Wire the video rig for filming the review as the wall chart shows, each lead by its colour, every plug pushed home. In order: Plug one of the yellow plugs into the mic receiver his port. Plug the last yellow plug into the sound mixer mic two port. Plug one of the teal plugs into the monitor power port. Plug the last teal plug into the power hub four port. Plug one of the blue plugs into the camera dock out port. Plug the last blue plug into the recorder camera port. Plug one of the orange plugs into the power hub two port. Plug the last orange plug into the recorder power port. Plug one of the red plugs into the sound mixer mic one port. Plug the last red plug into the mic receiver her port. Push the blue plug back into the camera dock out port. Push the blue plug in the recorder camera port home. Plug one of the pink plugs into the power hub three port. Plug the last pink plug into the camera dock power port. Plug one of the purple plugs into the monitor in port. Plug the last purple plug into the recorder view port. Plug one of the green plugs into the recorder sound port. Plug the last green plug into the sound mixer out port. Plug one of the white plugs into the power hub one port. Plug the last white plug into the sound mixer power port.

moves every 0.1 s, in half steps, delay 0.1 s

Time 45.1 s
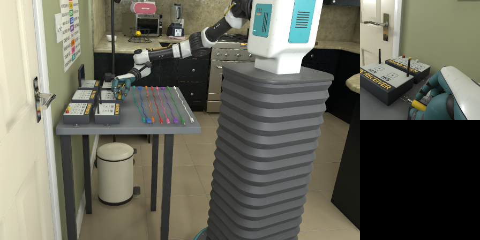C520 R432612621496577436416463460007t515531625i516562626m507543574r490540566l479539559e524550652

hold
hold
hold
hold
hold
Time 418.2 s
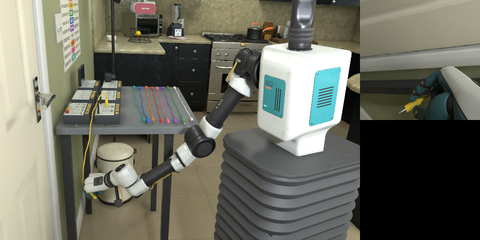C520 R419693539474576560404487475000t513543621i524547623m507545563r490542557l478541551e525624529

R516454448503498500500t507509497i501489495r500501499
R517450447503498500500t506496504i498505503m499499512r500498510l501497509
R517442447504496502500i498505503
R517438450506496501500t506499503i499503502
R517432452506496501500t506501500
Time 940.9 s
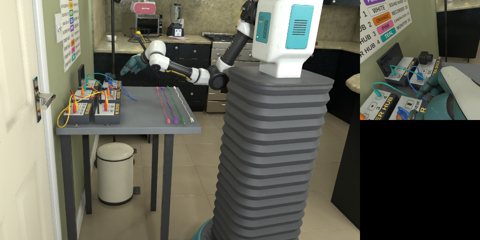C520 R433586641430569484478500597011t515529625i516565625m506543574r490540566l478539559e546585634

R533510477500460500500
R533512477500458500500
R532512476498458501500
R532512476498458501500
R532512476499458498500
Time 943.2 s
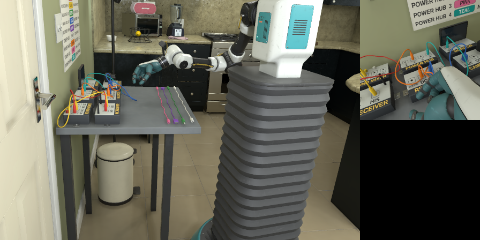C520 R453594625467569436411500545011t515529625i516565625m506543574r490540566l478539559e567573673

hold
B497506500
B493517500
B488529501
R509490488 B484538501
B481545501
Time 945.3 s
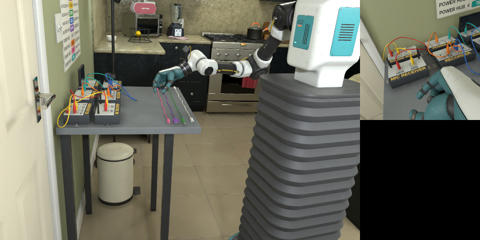C520 R481594591471569434408500540011t515529625i516565625m506543574r490540566l478539559e593571643

R525508476500464500500
R527508472500462500500
R528508471500460500500
R529512473500460500500
R528520474498460501500
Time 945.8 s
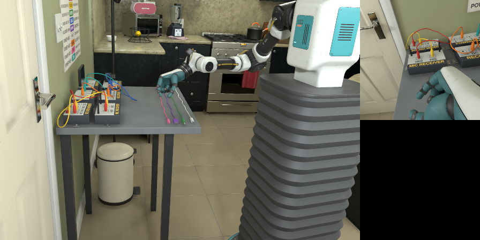C520 R488597586492569428401500511011t515529625i516565625m506543574r490540566l478539559e591564650

R525534476498462501500
R518552481500472500500
R512566486500484500500
R506566491500492500500
R504552495
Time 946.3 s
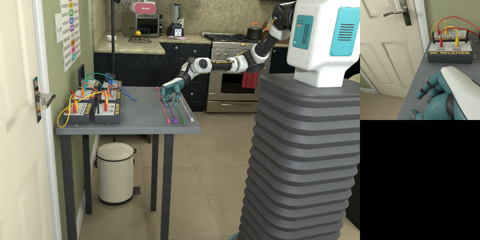C520 R494608581511568428401500485011t515529625i516565625m506543574r490540566l478539559e589567646

R500528497
hold
hold
hold
hold
hold
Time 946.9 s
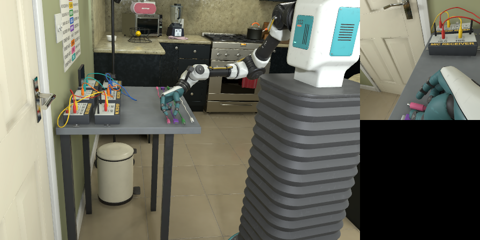C520 R494615581512568428401499484011t515529625i516565625m506543574r490540566l478539559e589572642

R495508496500502500500
R490520493502504499500
R488524491
R488520491
R492514496500502500500
R498516497
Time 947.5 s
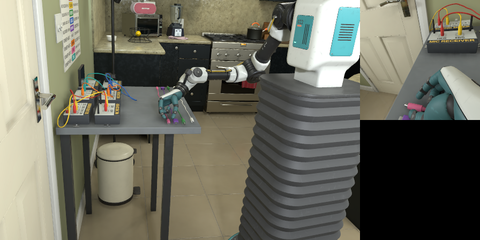C520 R492619580511568428401500485010t517530625i516565625m506543574r490540566l478539559e588575637

R498512497
R496508495
hold
hold
hold
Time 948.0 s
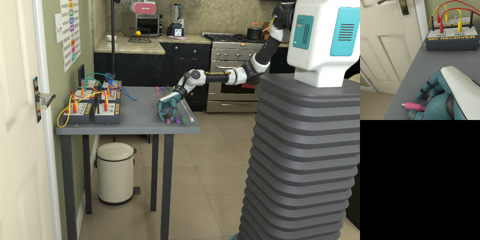C520 R491622580510568428401500486010t516529625i516565625m506543574r490540566l478539559e588577634

Rt499506500i500496500
hold
Ri500495500
Rt498506499i500495500
Rt498506499i500495500
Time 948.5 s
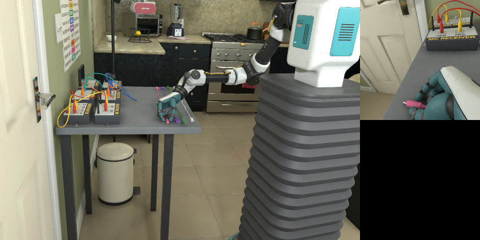C520 R491622579510568428401500486004t517534625i516561626m506543574r490540566l478539559e588577634

Ri500494500
Rt499503499i501496499
Rt500507497i502492496m500500498r500501498l501500499
Rt500511496i502489495m500500497r500500497l501500497
Rm500500497
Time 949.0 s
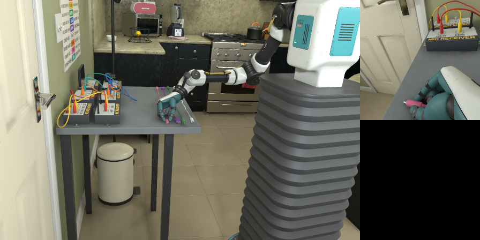C520 R490622580510568428401500486000t516536625i516558626m506543574r490540566l479539559e588577634

Ri501490497m500500497r500500497l501500497
Rm500500497r500500497
Rm500500497r500500497l500500498
R500498500
R502496496m500500497r500501497l500500498
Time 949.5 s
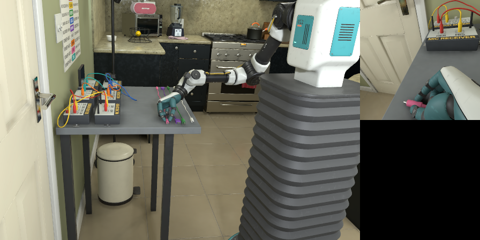C520 R491622579510568428401500486000t516536624i516557625m507543568r490540561l479539555e588577634

R502496483t500510497i502491497m500500497l500501498
R503496470t500507498i501494498m500500497r500501498
R501498462t500504499i500496499m500501498r500501499l500501499
R501498462m500501500r500501500l500501500
R501498462500498500500m500500502r500501501l500500501
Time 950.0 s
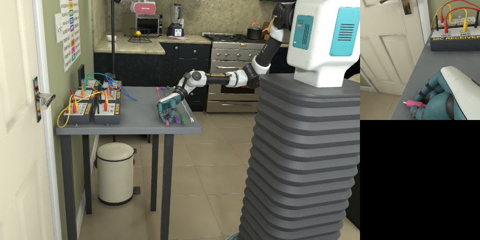C520 R491622574510568428401500486000t516536624i516558626m507544564r490541558l478541552e588580631

R502498463
R502498463
R502498463
R502498463
R500498467
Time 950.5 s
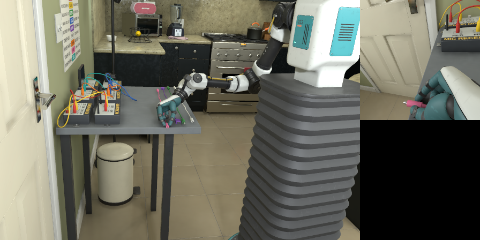C520 R491622566511568428401500485000t516536624i516558626m507544567r490542559l478541553e589584622

R502498479
hold
hold
hold
Rt502505499m500500501r500500501l501500501
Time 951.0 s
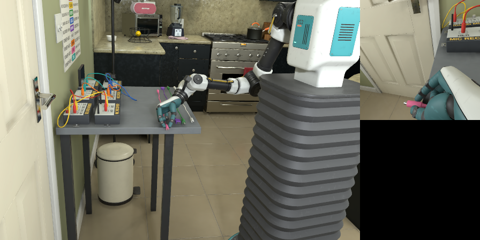C520 R491622562511568428401500485000t516536624i516558626m507544567r490542559l478541553e589586618

hold
hold
R502496499
hold
hold
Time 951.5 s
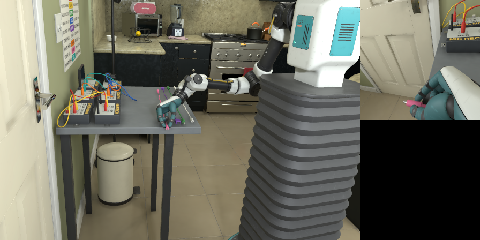C520 R491622563511568428401500485000t517536625i516558626m507544567r490542560l479541554e589586618

Rt500504499
Rt500502499i500498499
Rt500499500i500501500
Rt500497500i500503500
Rt500497500
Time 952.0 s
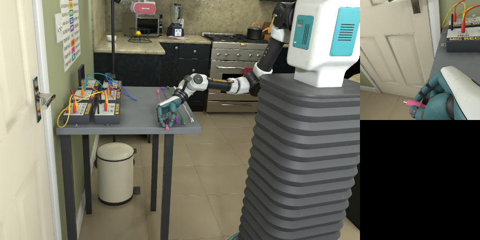C520 R491621563511568428401500485002t517535625i516559626m507544567r490542560l479541554e589586618

hold
R502498499t499499500m500500502r500500502l500500502
Rr500498503l500499504
Rt499500500m500500502r500499504l500499504
Rt499500500m499500502r500499503l500499503
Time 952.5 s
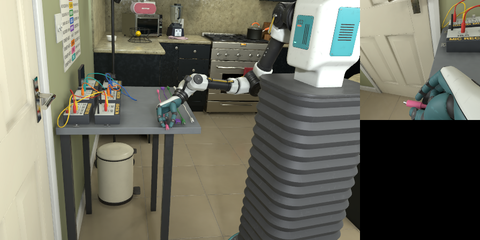C520 R491622563511568428401500485006t516532625i516562626m507544569r490540563l479540558e589586618

R502500499m499500502
Rm500500502r500500502
R500502497m500500502
Rm500500502
Rm500500502
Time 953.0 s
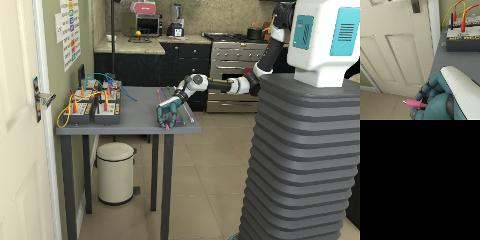C520 R491622563511568428401500485006t515532625i516562626m506544572r490540566l479539559e589586618

hold
Rm500500501l500500501
hold
Rl501500501
R500502497
R499504498
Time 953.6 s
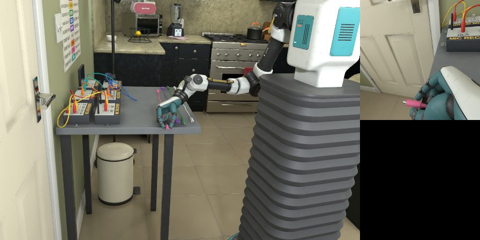C520 R491622563511569428401500485006t515532625i516562626m506544574r490540566l479539560e589586618

R499506498
R499508498
R500508497l499500500
hold
hold
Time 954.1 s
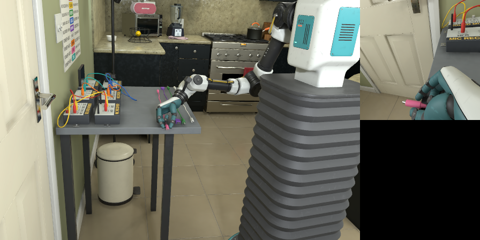C520 R491622563510569429401499486006t515532625i516562626m506544574r490540566l480539559e589586618

R500506497l499501501
hold
hold
R500508497t499501500
R499512496
